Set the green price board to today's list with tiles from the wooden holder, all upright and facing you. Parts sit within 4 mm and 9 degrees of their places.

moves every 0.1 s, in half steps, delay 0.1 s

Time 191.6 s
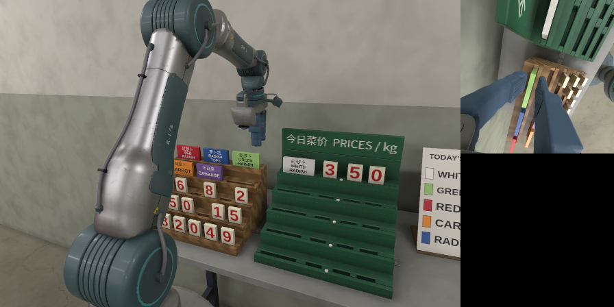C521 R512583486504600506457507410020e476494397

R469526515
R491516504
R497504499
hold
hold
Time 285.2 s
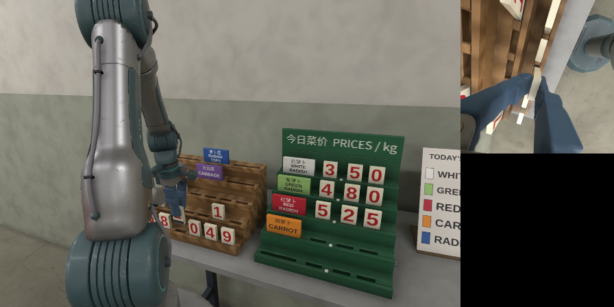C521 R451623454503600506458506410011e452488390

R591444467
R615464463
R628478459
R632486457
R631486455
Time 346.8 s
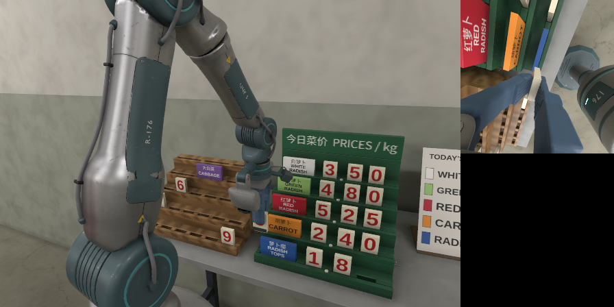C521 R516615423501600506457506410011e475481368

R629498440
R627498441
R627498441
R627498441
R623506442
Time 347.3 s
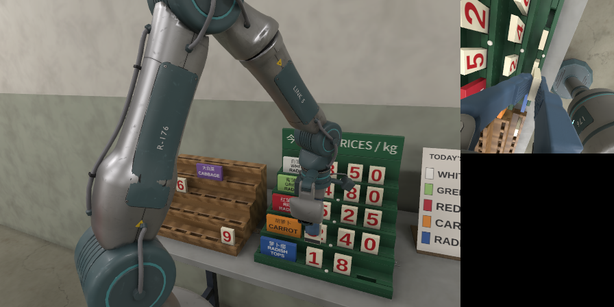C521 R548615409501600507457506410011e490485366

R616520446
R593538458
R565558474
R534564488
R513556499
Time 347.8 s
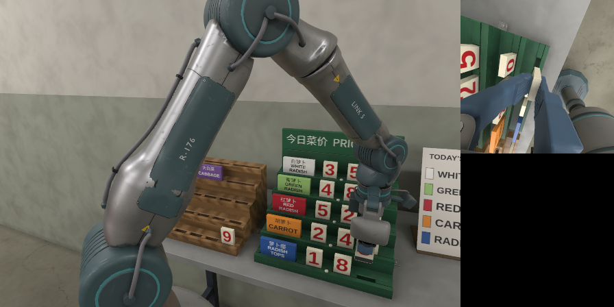C521 R575624397501600506457506410011e511495366

R503534501
R498516501
hold
hold
hold
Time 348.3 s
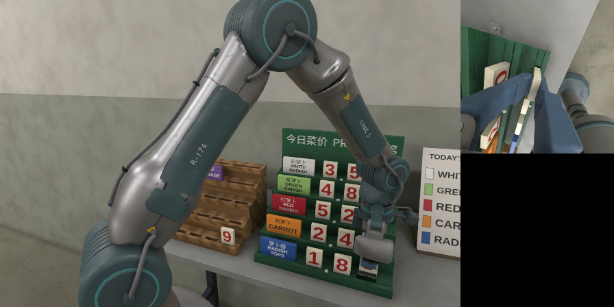C521 R576631397502600506457506410011e513498367

hold
hold
R496496502
hold
R496496500
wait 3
R498506501499500498500
R498516501
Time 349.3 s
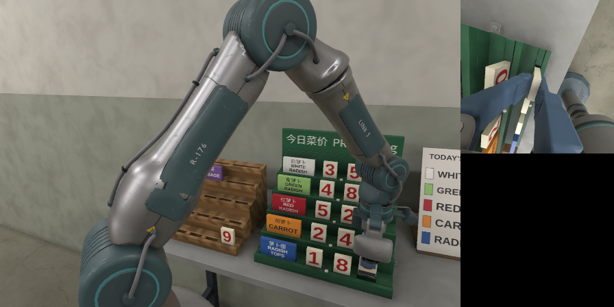C521 R575631397502600506457506410011e513497367

R498522501499500498500
R497522499
R497520499
R497514499
R497508499
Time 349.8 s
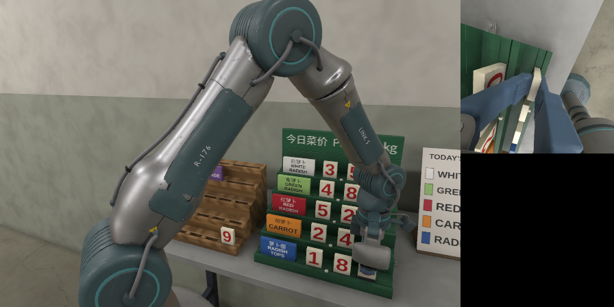C521 R575636397503600505457506410011e516500369

hold
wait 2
R497498499500500500510
R497498499500500500509
hold
hold
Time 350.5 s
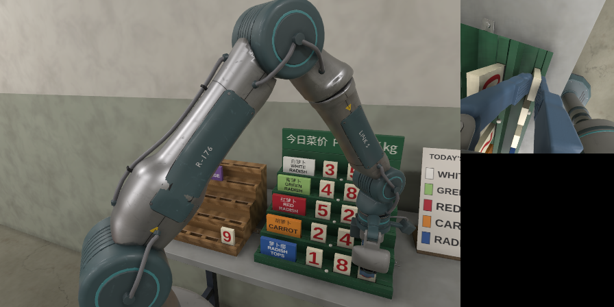C521 R575638397503600505457506410013e516500369

hold
hold
R497484499
R496464497
R496436497501500497500
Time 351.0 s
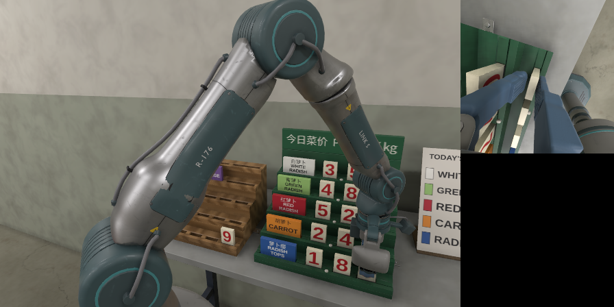C521 R575636397503600505457506410020e515499368

R497408495505500497500
R499388494509500496500
R503378492513500494500
R506376490513500494500
R513376490515500495500
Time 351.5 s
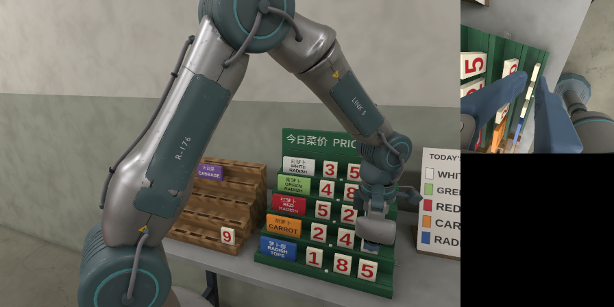C521 R576615396506599511457512410020e503490361

R515386489514500496500
R514400491512498497500
R508422494510498498500
R506444495507500497500
R503468497
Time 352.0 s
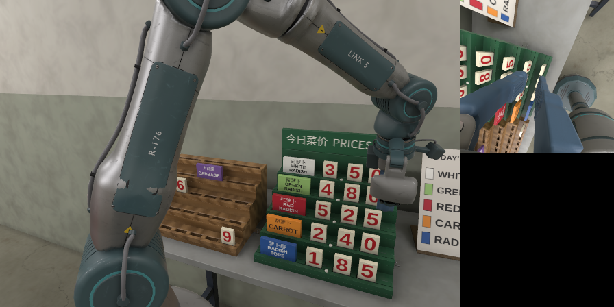C521 R579588394510597522459524412020e491483354

R499484498502500499500
hold
R497498499
hold
hold
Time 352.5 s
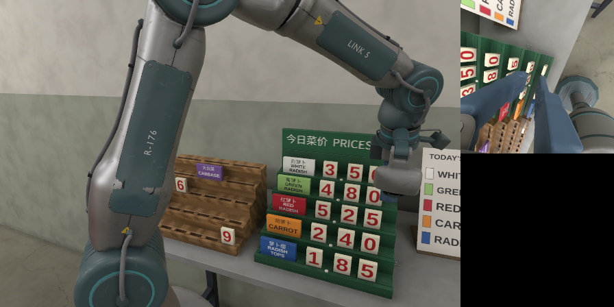C521 R580584394511597524459526413020e490482353

hold
hold
hold
hold
hold
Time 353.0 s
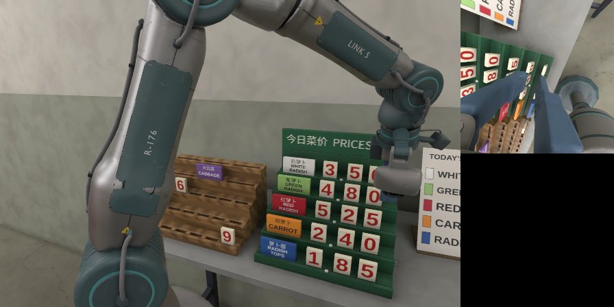C521 R580584394511597524459526413020e490482353

hold
hold
hold
hold
hold
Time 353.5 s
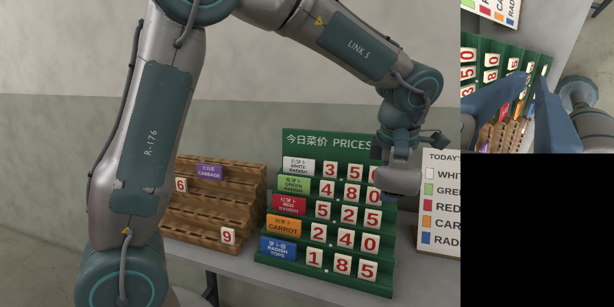C521 R580584394511597524459526413020e490482353

done
